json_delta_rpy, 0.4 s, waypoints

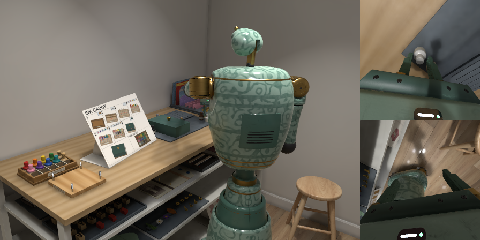R 351 -216 691, 0 0 -100, 0 -100 0, 110. L 609 83 897, 0 0 -100, 25 97 0, 36. Base. Camera -1452 510 1573, 94 -11 -32, -11 -99 2

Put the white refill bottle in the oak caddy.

{"left": {"position": {"x": 0.0, "y": 0.5, "z": -1.5}, "rotation": {"roll": 0.0, "pitch": -0.1, "yaw": 0.0}, "grip": 0.00}, "base": {"forward": 0.0, "left": -0.1, "turn_left": 0.0}}
